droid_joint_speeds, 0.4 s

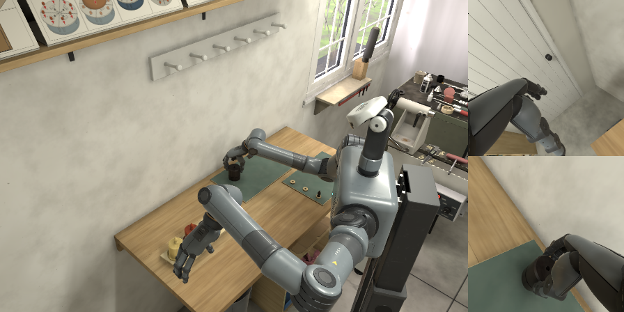R joints 7 33 4 96 28 -68 8, 577 -448 949, -1 -1 -100, 99 -11 -1, 51, tips 18 13 123, 27 80 125, 6 80 124, -14 43 56. L joints 76 96 -58 113 -108 97 -92, 508 339 1230, 0 -1 -100, -56 -83 1, 96, tips 17 13 122, 29 -106 123, 6 -107 125, -18 -107 121. Torso joints 773. Camera 236 1042 2169, 18 -78 -60, -97 -24 2

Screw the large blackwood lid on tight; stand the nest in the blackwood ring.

[0.50, 0.47, -0.07, -0.83, 1.76, -0.46, -2.55, 0.62, 0.000, 0.000, 0.000, 0.000, 0.000, 0.000, 0.000, 0.000, 0.000, 0.000, 0.000, 0.000, 0.00, 0.00, 0.00, -0.01, 0.00, -0.01, 0.00, 0.00, 0.000, 0.000, 0.000, 0.000, 0.000, 0.000, 0.000, 0.000, 0.000, 0.000, 0.000, 0.000, 0.002]
